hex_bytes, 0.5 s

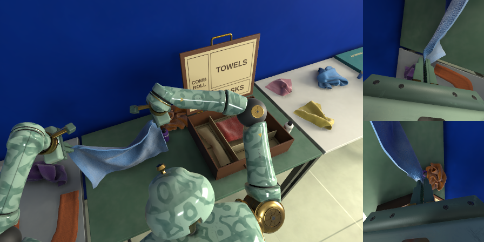R -133 617 553, -25 89 37, -41 -44 80, 4. L -440 618 420, -3 89 45, 35 43 -83, 4. Base. Camera 924, -3 75 66, 100 5 0

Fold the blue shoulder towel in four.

71C6EB58872195D8B8FCB8858975E48F97EB829FC3800800800
